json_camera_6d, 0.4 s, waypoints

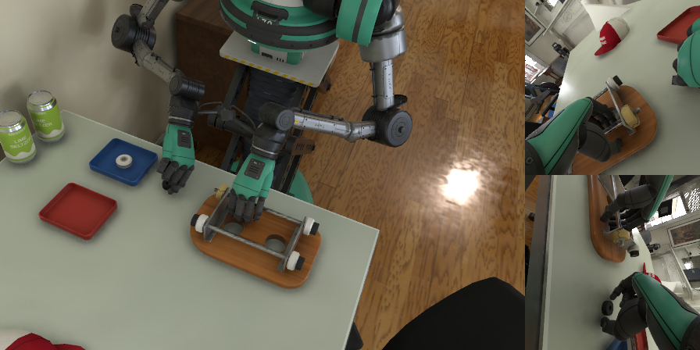R -220 16 1086, -52 71 48, 38 69 -62, 21, tips 15 21 124, 15 72 126, 6 43 72, -10 41 63, -21 39 57. L -47 72 1034, -12 68 73, 38 -64 66, 23, tips 15 -28 124, 22 -67 125, 4 -65 125, -12 -66 122, -28 -68 109. Camera 837, 10 -68 -73
{"right": {"position": [-0.220, 0.016, 1.086], "rotation": [0.767, 0.136, 0.627, 0.382, 0.689, -0.617], "gripper": 0.021, "thumb": [0.015, 0.021, 0.124], "index": [0.015, 0.072, 0.126], "middle": [0.006, 0.043, 0.072], "ring": [-0.010, 0.041, 0.063], "little": [-0.021, 0.039, 0.057]}, "left": {"position": [-0.047, 0.072, 1.034], "rotation": [-0.917, -0.355, 0.182, 0.381, -0.643, 0.664], "gripper": 0.023, "thumb": [0.015, -0.028, 0.124], "index": [0.022, -0.067, 0.125], "middle": [0.004, -0.065, 0.125], "ring": [-0.012, -0.066, 0.122], "little": [-0.028, -0.068, 0.109]}}

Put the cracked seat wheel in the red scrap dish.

{"right": {"position": [-0.220, 0.014, 1.082], "rotation": [0.779, 0.130, 0.613, 0.373, 0.690, -0.620], "gripper": 0.021, "thumb": [0.015, 0.022, 0.125], "index": [0.015, 0.071, 0.126], "middle": [0.006, 0.043, 0.074], "ring": [-0.010, 0.040, 0.065], "little": [-0.022, 0.039, 0.060]}, "left": {"position": [-0.047, 0.082, 1.048], "rotation": [-0.918, -0.347, 0.192, 0.382, -0.646, 0.661], "gripper": 0.032, "thumb": [0.015, -0.020, 0.126], "index": [0.021, -0.066, 0.126], "middle": [0.004, -0.066, 0.126], "ring": [-0.012, -0.066, 0.122], "little": [-0.028, -0.068, 0.109]}}
